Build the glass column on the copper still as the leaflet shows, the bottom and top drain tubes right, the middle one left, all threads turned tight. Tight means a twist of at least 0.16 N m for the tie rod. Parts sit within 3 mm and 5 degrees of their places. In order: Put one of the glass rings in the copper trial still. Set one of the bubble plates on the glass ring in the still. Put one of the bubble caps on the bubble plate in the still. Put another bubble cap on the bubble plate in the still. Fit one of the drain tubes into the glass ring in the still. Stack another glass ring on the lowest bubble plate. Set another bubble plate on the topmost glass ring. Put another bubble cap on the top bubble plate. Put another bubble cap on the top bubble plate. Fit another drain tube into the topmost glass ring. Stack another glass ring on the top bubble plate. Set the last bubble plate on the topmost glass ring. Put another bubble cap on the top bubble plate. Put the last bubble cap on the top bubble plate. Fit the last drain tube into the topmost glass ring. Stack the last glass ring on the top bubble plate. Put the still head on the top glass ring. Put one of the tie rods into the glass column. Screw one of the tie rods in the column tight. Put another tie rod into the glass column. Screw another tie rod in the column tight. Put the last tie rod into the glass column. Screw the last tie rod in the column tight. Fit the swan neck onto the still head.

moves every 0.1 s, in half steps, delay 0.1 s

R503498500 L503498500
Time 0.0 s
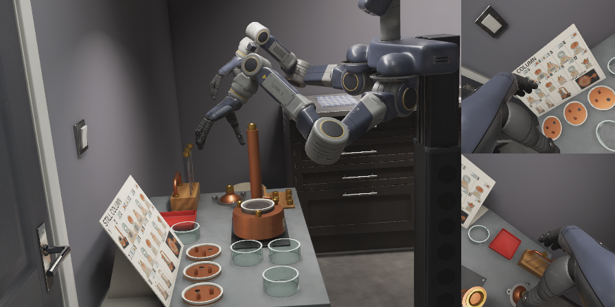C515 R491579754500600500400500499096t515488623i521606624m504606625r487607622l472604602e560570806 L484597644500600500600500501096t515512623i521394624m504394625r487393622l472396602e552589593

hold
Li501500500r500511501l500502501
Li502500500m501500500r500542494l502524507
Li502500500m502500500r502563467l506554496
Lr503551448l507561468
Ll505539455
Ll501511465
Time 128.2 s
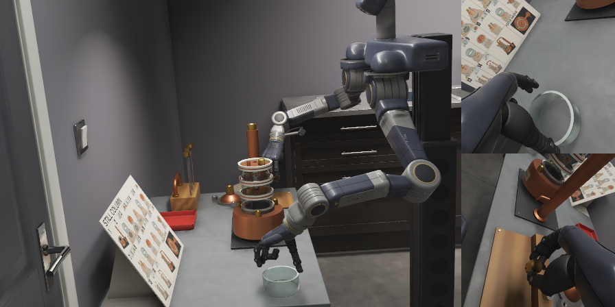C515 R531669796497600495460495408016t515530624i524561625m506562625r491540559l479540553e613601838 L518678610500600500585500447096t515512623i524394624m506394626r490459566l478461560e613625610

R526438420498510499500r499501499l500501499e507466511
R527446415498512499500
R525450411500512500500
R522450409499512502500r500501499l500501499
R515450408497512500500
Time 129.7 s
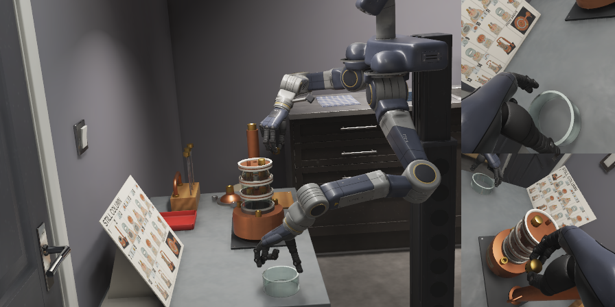C515 R526624726497600497431495428016t515530624i524561625m506562625r490543556l478542551e560582824 L518678610500600500585500447096t515512623i524394624m506394626r490459566l478461560e614625610

R436458433499512502500e437472426
R435470435499512502500e447476427
R438482440499512502500
R454506456499508502500
R471526473499506502500
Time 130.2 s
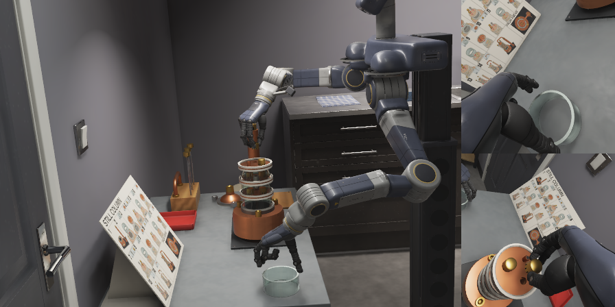C515 R509614708496600497424495435016t515530624i524561625m506562625r490543556l478542551e543575803 L518678609500600500585500447096t515512623i524394624m506394626r490459566l478461560e614625610

R488532490
R497528500
R502516504
R503504503
hold
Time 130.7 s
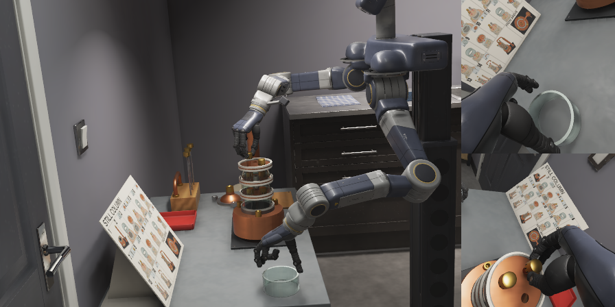C515 R503621703496600497422495438016t515530624i524561625m506562625r490543556l478542551e541579798 L518678610500600500585500447096t515512623i524394624m506394626r490459566l478461560e614625610

hold
hold
hold
R502498504
R503498505
hold
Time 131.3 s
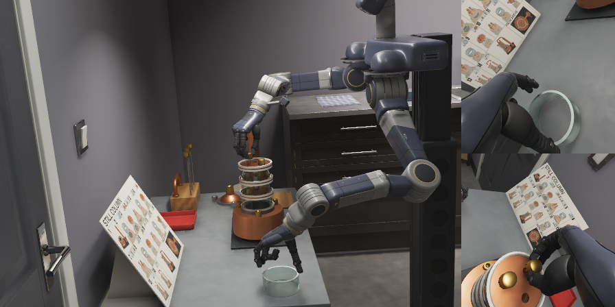C515 R503621703496600497422495438016t515530624i524561625m506562625r490543556l478542551e541579798 L518678610500600500585500447096t515512623i524394624m506394626r490459566l478461560e614625610

hold
hold
R502510501
R500522500e500506500
R500526500
R502522501
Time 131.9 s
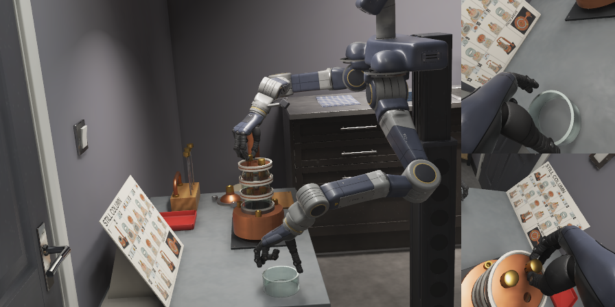C515 R503624703496600497422495438016t515530624i524561625m506562625r490543556l478542551e541580799 L518678610500600500585500447096t515512623i524394624m506394626r490459566l478461560e614625610

R503514503
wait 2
Rt502512497i499493498m500494498
Rt501504499i500498499m500498499
Rt500499500i500501500m500501500
Rt500498500i500502500m500502500
Rt500497500i500503500m500503500
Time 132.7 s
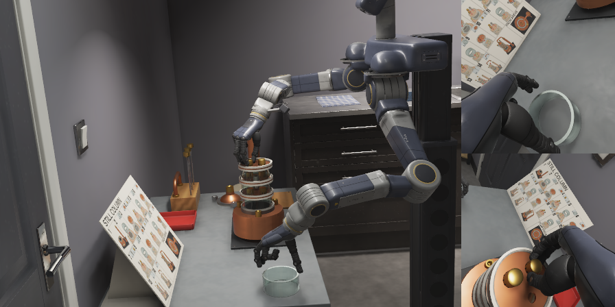C515 R503627703496600497422495438018t515529624i524561625m506562625r490543556l478542551e541581799 L518678610500600500585500447096t515512623i524394624m506394626r490459566l478461560e614625610

Rt500497500i500504500m500504500
hold
Rt500499500i499504500m500503500r500498503l500500502
R502496501r500498506l501498505
R502486501r500499505l501497506
R499474504r500500503l500499503
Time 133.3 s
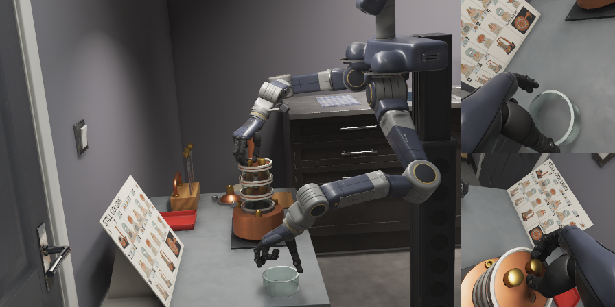C515 R503627703496600497422495438028t514525624i524568625m506568625r490541559l478542553e541581799 L518678610500600500585500447096t515512623i524394624m506394626r490459566l478461560e614625610

R491468516r500500502l500500502
R480466533t501498500i500502500m500502500r500500502l500500502
R462476554500502500500r500500502e514486530
R447492573500504500500r500500502
R442506582r500500502l500500501
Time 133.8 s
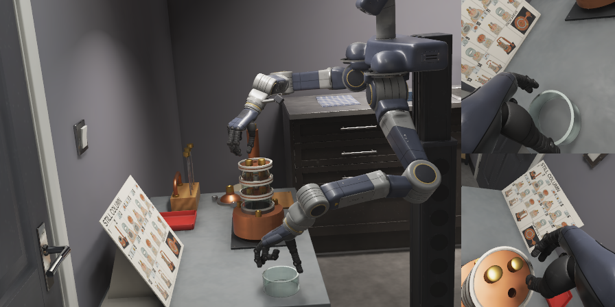C515 R499620707496600497422495438030t515524624i523569625m506569625r490541563l478540558e543578803 L518678610500600501585500447096t515512623i524394624m506394626r490459566l478461560e614625610

R441512583500504500500r500500502
R439518585500504500500e521516528
R441520583500504500500l501499501e519516524
R445524584e519520521
R451524589499504502500e519518521
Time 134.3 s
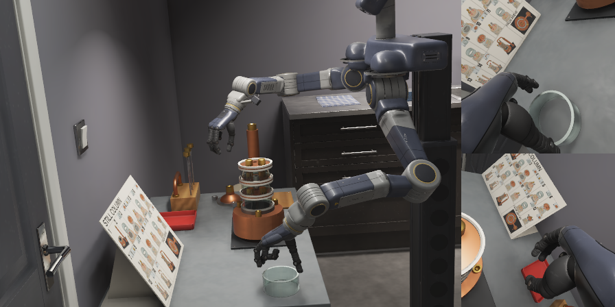C515 R480623732496600497419495442032t515523624i523570625m506570625r490541566l478540559e549582812 L518678610500600500585500447096t515512623i524394624m506394626r490459566l478461560e614625610

R461526596e523518525
R475528599502504501500
R492528600502506501500
R509530599500506500500
R528530594500504500500e556522542
